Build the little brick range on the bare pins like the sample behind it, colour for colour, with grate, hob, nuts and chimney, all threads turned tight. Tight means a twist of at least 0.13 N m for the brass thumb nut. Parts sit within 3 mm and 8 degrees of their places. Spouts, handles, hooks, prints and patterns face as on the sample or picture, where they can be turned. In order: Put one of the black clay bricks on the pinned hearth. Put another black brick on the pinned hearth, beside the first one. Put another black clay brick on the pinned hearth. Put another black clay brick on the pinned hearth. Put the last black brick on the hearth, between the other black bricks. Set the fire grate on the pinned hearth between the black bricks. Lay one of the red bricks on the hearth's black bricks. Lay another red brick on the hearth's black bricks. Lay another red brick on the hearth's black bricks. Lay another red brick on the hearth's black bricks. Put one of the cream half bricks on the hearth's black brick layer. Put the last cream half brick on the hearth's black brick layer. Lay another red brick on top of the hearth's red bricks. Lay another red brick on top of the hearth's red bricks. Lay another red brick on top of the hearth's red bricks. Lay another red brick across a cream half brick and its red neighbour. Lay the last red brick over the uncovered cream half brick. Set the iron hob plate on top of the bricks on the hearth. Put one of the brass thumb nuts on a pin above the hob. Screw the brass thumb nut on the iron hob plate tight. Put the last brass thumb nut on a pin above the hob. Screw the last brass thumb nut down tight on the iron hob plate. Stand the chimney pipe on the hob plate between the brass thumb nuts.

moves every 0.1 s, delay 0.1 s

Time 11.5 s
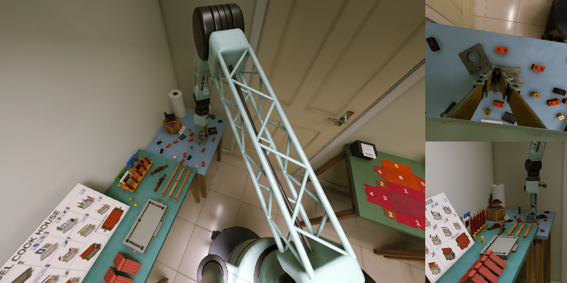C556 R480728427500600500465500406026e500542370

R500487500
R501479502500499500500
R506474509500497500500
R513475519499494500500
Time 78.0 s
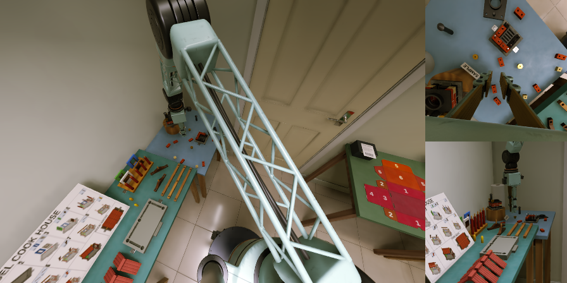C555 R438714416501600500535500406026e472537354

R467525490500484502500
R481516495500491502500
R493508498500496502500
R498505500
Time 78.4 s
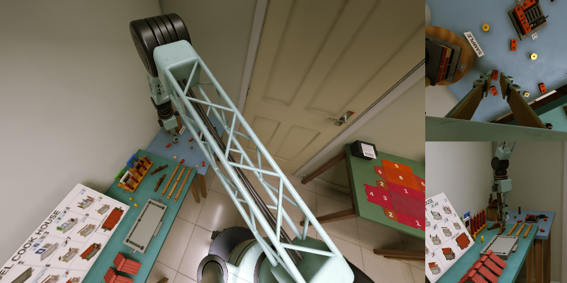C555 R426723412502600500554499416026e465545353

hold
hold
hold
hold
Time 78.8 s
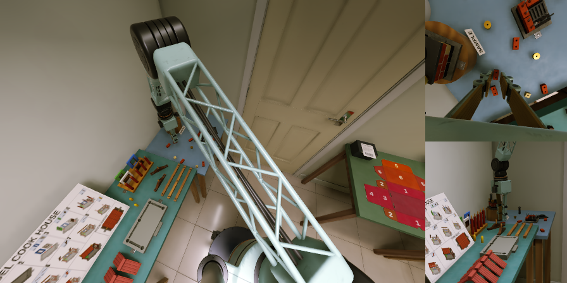C556 R426724412500600500554500416026e465545354

R500504500
R500509500
R500514500
R501514500
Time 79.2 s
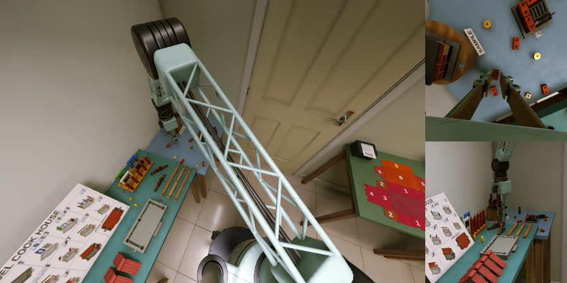C556 R426726412500600500554499416026e465547354

R500511500
R500506501501501501483
hold
R500501500
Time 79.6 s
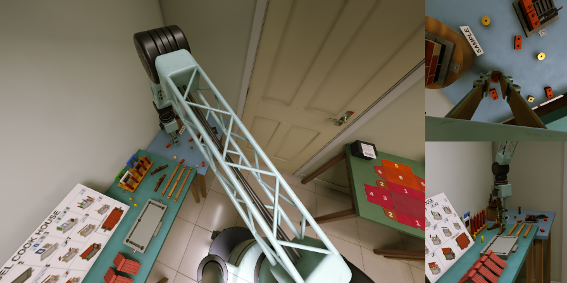C555 R426730413500600500553500415022e465550355

hold
hold
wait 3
R501499500
R502493500
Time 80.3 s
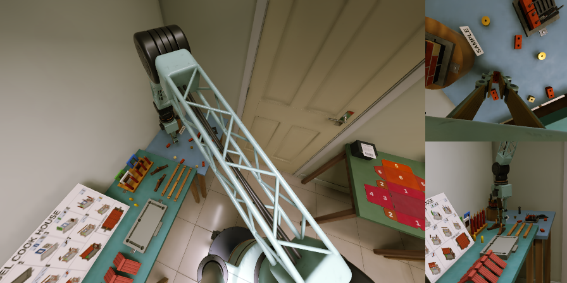C556 R426730413500600500553500415017e465549355

R506483500500503500500
R516468501500509500500
R528459502499515500500
R541461502499522500500
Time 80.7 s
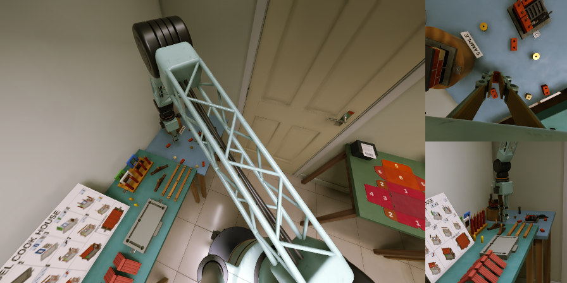C556 R431721413499600501546502411017e470538353

R551472502498528499500
R557486502498531499500
R558495503498531499500
R557501503499530499500
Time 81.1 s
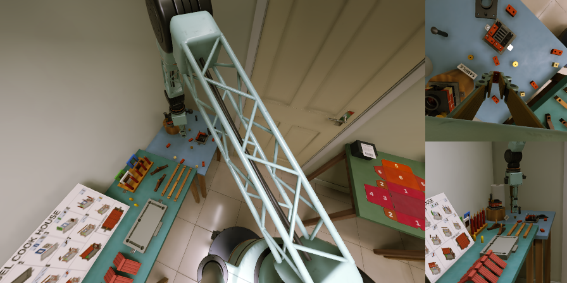C555 R451711414498600501508501400017e485527356

R553502502499529498500
R543507502499524498500
R530512501499516498500
R517516500500509498500
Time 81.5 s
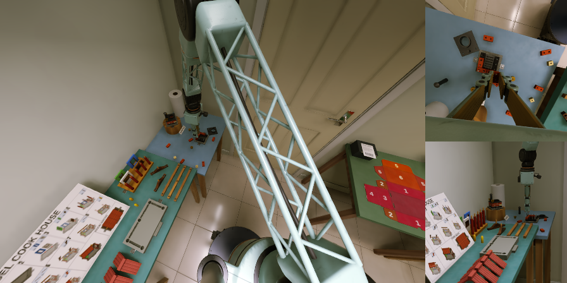C555 R471712415499600500471500404017e495526361

R507514500
R501509500
R500506500500500500500
hold
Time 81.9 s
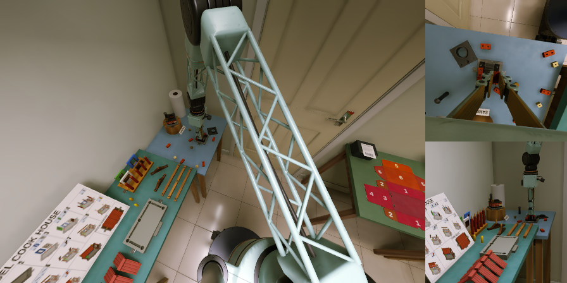C556 R474718415500600500466500406017e495529362

R500500500
hold
hold
R500503500
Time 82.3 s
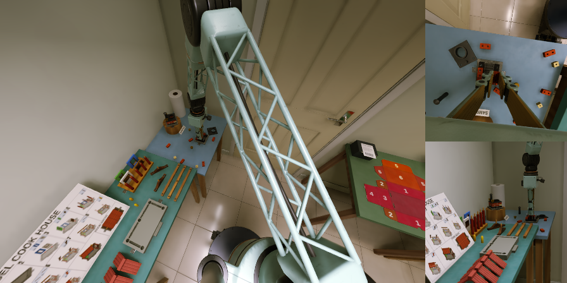C555 R474718415500600500465500406017e495529363

R500507500
R500513500
R500516500
R500515500
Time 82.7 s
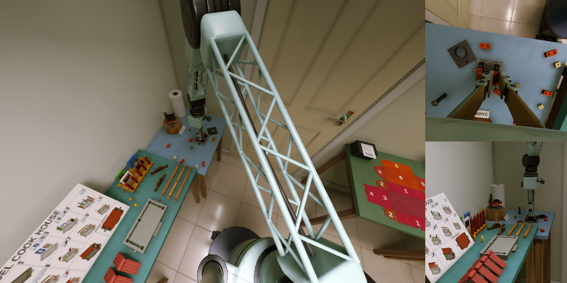C555 R474721415500600500465500406017e495533364

R500510500
R500504501
hold
hold
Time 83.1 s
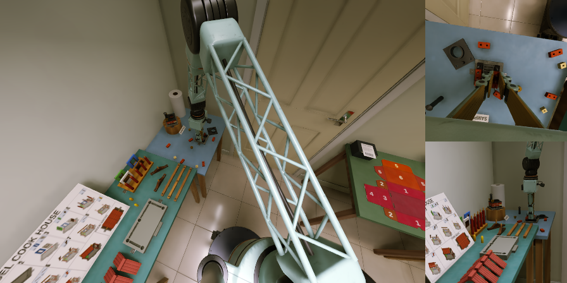C555 R474725415500600500465500406017e495535365

R500501500500500500510
R500501500500500500509
hold
hold
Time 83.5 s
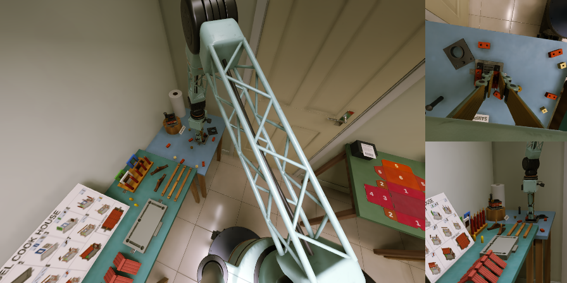C556 R474725415500600500465500406020e494535365

hold
R500500500
hold
R500499500
R500496500
R500489500
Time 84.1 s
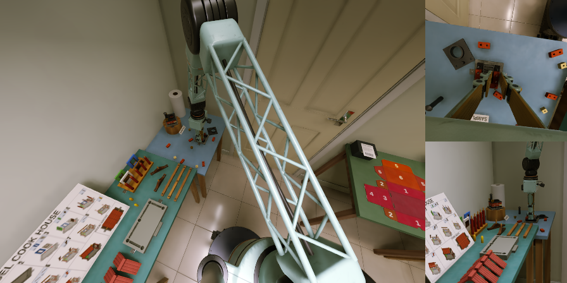C556 R474724415500600500465500406026e495535365

R499482499500499500500
R493473494500496500500
R485471487500493500500
R473479477500487499500
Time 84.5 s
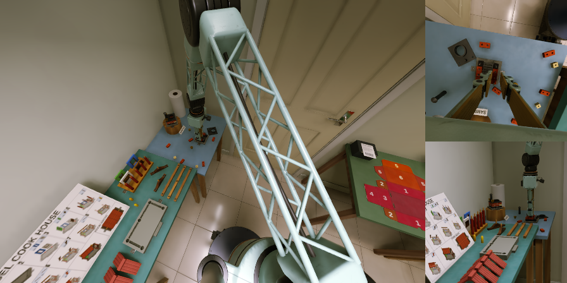C556 R471715412499600501470500405026e494526360

R463491468499482499500
R456499463499479499500
R455500461499478500500
R455503460499477500500
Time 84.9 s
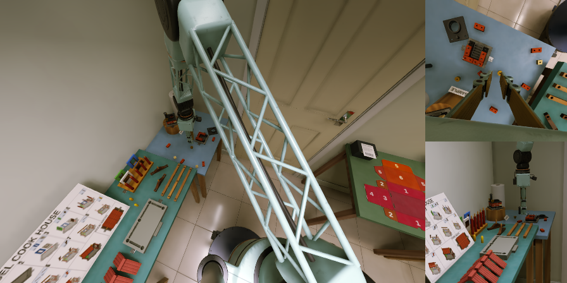C555 R455712398500600501498501400026e480522351

R455507461499477501500
R457515463499478501500
R461523467499481501500
R472524476499486501500
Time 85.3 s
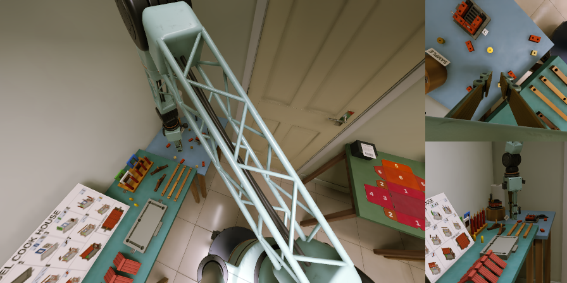C555 R437718383501600501529500404026e465526343

R482518485499492501500
R492510493499496501500
R498506498
hold
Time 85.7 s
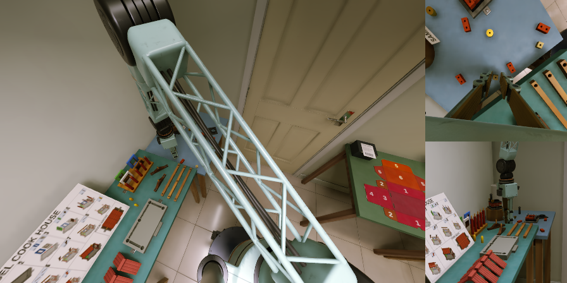C556 R432723379501600500537500407026e460530342

hold
R500500500
hold
R500501500
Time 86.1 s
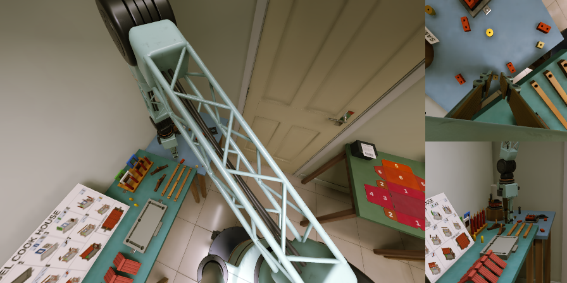C555 R432723379500600500537500407026e460530343

R500505501
R500509501
R500513500
R500514499
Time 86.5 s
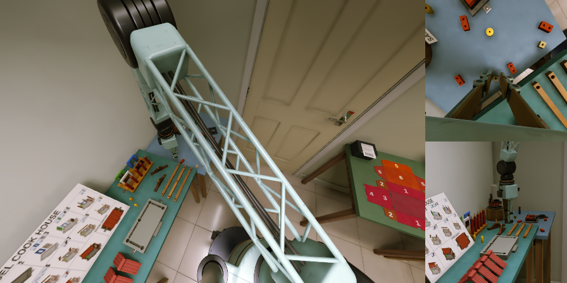C556 R432727379500600500537499407026e460533344

R500511500
R499507501501500501483
hold
hold
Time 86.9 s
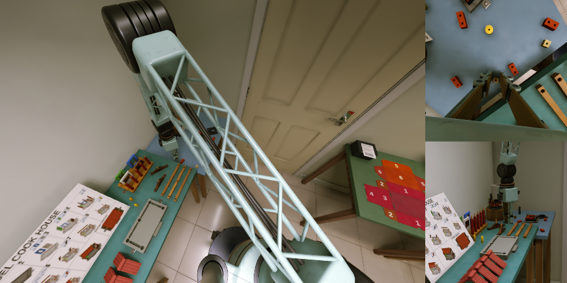C555 R432730379500600500537500407022e459536345

hold
hold
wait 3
R501499500
R502492501500501500500
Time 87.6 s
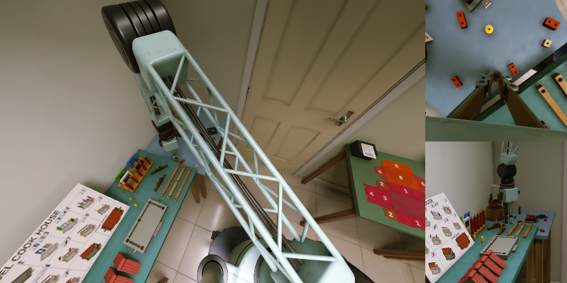C556 R432730379500600500537500407016e459535344

R505482504500502500500
R513467511499505499500
R523459519499509499500
R534462529499513500500
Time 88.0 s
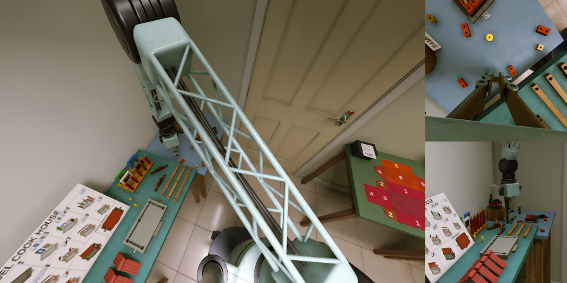C556 R437718383500600501530501405016e466526344

R542473534499516500500
R546487538499517500500
R546496539500517499500
R546500539501517499500
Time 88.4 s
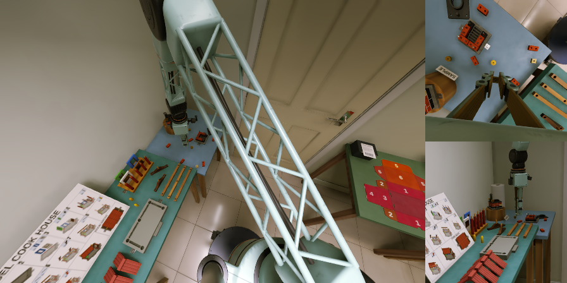C555 R455711398499600499507499400016e482521352

R546501538501517498500
R546500538501518499500
R546502538501518499500
R543507536501516499500
